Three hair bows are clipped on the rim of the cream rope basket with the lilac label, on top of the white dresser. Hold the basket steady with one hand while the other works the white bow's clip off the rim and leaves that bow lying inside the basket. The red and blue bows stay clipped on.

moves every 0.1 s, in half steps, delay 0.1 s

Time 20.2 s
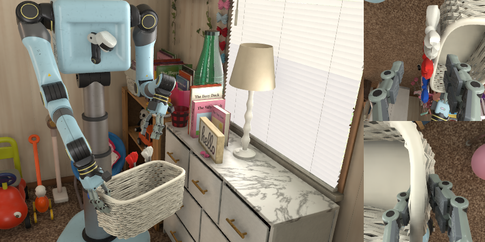C521 R442684511538592492443517420011e382606581 L472649595474590466577498436056e458623684

L506522492496502500500
L505536485
L502544479496500500500
L494546478496500500500
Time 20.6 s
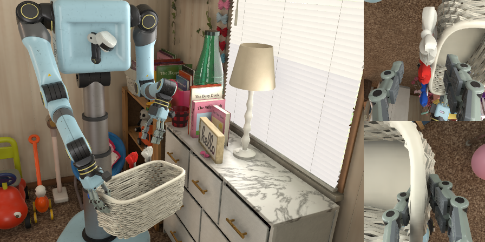C521 R442684511538592492443517420011e382606581 L473657592473589464576497435056e458623684

L491544481
L490532487
L494520493
L496510498
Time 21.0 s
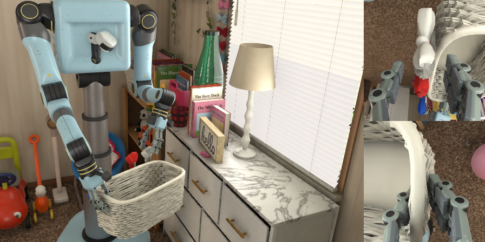C521 R442684511538592492443517420011e382606581 L471664588473589463576497435056e455623682

L498502499
hold
L500498500500500500460
hold
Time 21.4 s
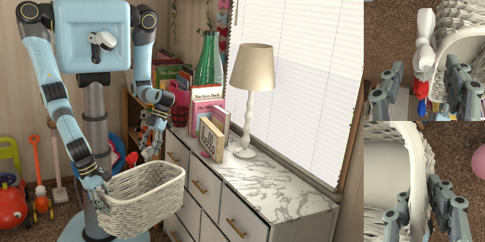C521 R442684511538592492443517420011e382606581 L471664588473589463576497435055e454623681

hold
hold
hold
hold
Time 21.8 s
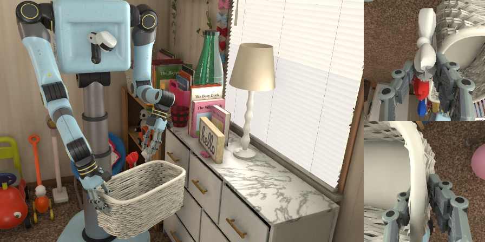C521 R442684511538592492443517420011e382606581 L471664588473589463576497435026e454623681

hold
hold
hold
hold
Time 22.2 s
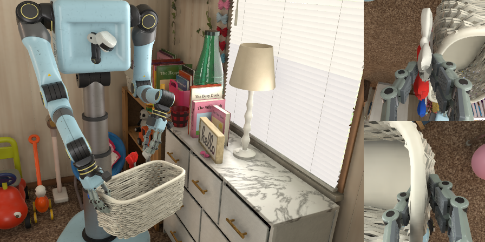C521 R442684511538592492443517420011e382606581 L471664588473589463576497435018e454623681

L499492502
L497484501
L497468501
L497452501
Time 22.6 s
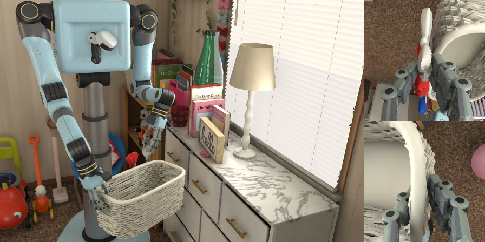C521 R442684511538592492443517420011e382606581 L471662588473589463576497435017e454623681

L496438500
L496432498
L496444498
L496462498500500500500
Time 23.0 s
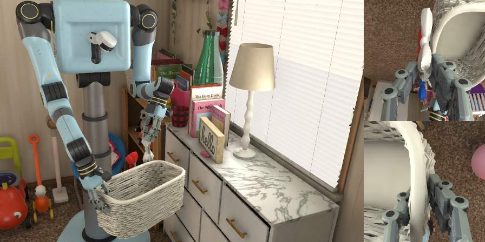C521 R442684511538592492443517420011e382606581 L470649588473589463576496435017e454623679

L497480501
hold
hold
hold
hold
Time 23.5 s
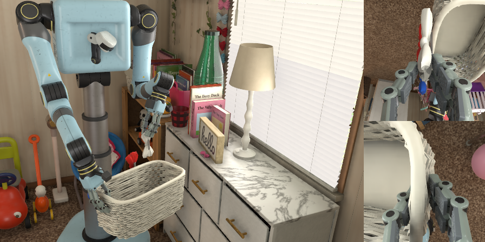C521 R442684511538592492443517420011e382606581 L470646588473589463576496436017e454623677

L512490497
L528480490501500503500
L546476470508498508500
L554484445512496514500
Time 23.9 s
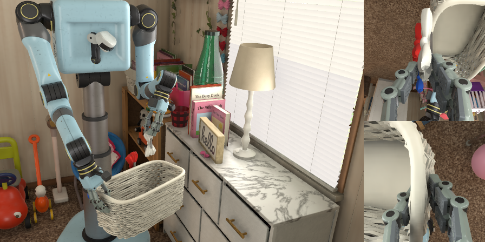C521 R442684511538592492443517420011e382606581 L475642585471589465577500436017e464624673

L541506420514494517500
L520530408514494517500
L497550407513494516500
L484562410512494514500
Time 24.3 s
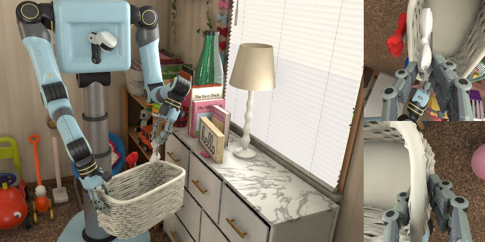C521 R442684511538592492443517420011e382606581 L481646569462588472578514439017e473622657

L474570419510494513500
L468576427509494510500
L462584438509494510500
L458586447509494510500
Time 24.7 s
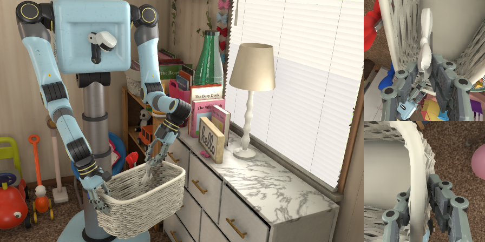C521 R442684511538592492443517420011e382606581 L476662553454586478578527444017e471617640

L460578461507494509500
L465568476504496506500
L472556490
L475544498
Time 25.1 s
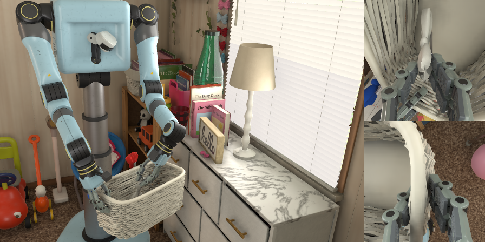C521 R442684511538592492443517420011e382606581 L469678545449584481578536448017e470612629

L482530501
L488518502
L495508502
hold
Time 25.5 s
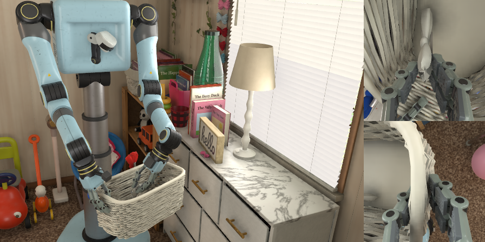C521 R442684511538592492443517420011e382606581 L466684545449584481578535448017e469611628

L499500502
hold
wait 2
L499502502500500500537
L499504502
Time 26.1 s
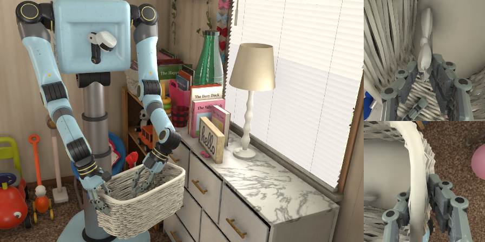C521 R442684511538592492443517420011e382606581 L466684545449584480578535448018e468612628

L499508502
L500514500
L500518500
L499520502
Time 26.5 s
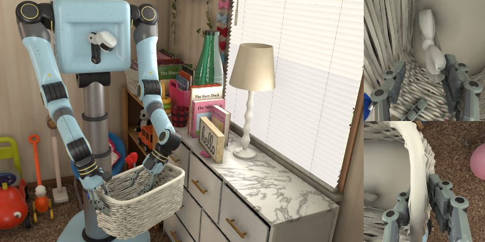C521 R441684511537592492443516419011e382606581 L466686545449584480578535448055e469611626

L499516502
L498510504
L504498500
L512490498
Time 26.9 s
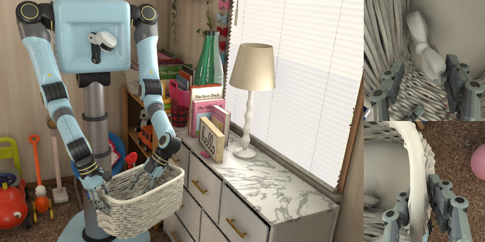C521 R442684511538592492443516419011e382606581 L466689545450584480578535448055e470610625

L525480498
L534470497
L534452502
L531434505
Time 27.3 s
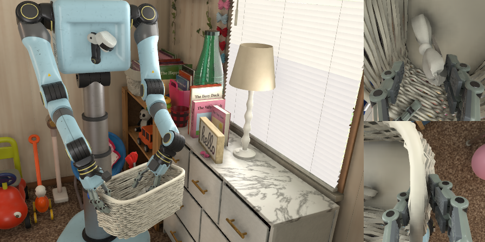C521 R442684511539592492443517420011e382606581 L471685545449584480578535448055e472610626

L525414508
L522400510
L521396511
L519402512
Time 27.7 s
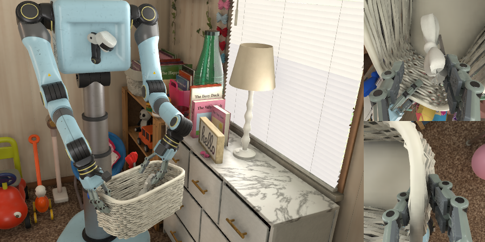C521 R442684511538592492443517420011e382606581 L477668546450584480578534448055e474612630

L513420510
L508446506
L503472503
hold
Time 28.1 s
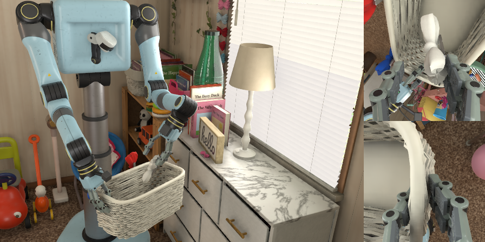C521 R442684511538592492443517420011e382606581 L480651548450584480578534448055e476612632

hold
hold
L499502502497506497500
L499508502494512493500
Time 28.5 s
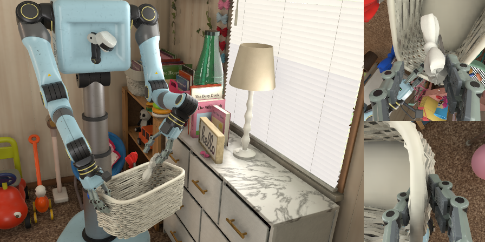C521 R442684511538592492443517420011e382606581 L480650548450584480578535448055e476612631

L498514506491518492500
L497518507486526487500
L499520508485530485500
L497522507485530485500
